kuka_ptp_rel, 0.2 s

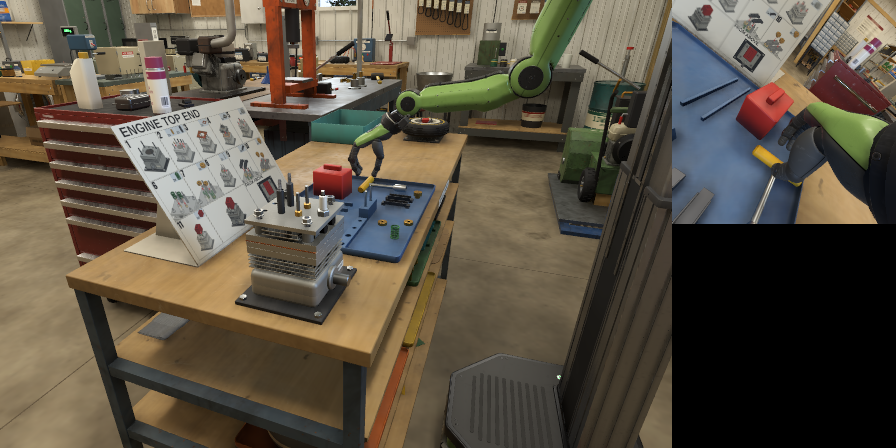R joints 12 -2 70 -43 -3, 554 -133 878, 3 0 -100, 100 5 3, 30, tips 15 24 125, 21 69 125, 4 70 126, -12 70 122. Torso joints 924. Base. Camera 267 985 1240, 29 -86 -42, -95 -32 -1

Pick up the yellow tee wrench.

PTP_REL {A1 0.47, A2 0.06, A3 -2.00, A4 1.49, A5 0.04}
GRIP(29.9)
